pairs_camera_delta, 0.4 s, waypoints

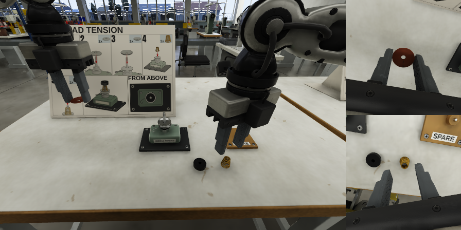R 118 60 298, 0 83 55, 92 -22 33, 38. L -235 -45 352, 0 83 55, 100 -1 2, 34. Base. Head 11 33. Camera 278, 0 -83 -55

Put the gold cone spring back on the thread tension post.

R: position x=+3 y=+41 z=+24 rotation rx=-0.2 ry=+0.1 rz=-0.1 | L: position x=+0 y=+0 z=+0 rotation rx=+0.1 ry=+0.0 rz=+0.0 grip=-5 | base forward=+0 left=+0 turn_left=+0.0
